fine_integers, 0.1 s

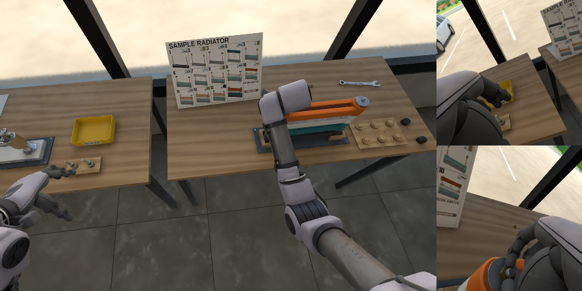R 580 -380 240, 1 0 -100, 67 -74 0, 4, tips 15 32 108, 22 58 109, 5 44 64, -12 41 57, -27 39 52. L 449 311 336, 0 -20 -98, -100 0 0, 96, tips 15 12 123, 26 -105 124, 5 -106 125, -16 -106 122, -40 -102 103. Base. Head -17 64. Camera 219 -18 873, 42 -13 -90, -30 -96 0
58012,-37989,23955,-29299,-11327,-135,401,1500,3214,10809,2190,5829,10920,500,4401,6446,-1161,4140,5719,-2747,3898,5235,44945,31148,33576,21205,-21171,2102,9600,1504,1200,12308,2592,-10543,12443,500,-10620,12530,-1612,-10634,12168,-3973,-10203,10318,0,0,0,-3000,11197

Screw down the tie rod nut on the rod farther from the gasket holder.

57910,-37978,23955,-31257,-3914,-48,0,1687,4032,10490,2101,5128,10554,500,4401,6288,-1145,4135,5726,-2737,3959,5129,44981,31066,33573,21192,-21165,2122,9600,1500,1196,12309,2592,-10542,12444,500,-10618,12530,-1612,-10633,12168,-3972,-10202,10319,2,-3,0,-2984,11198
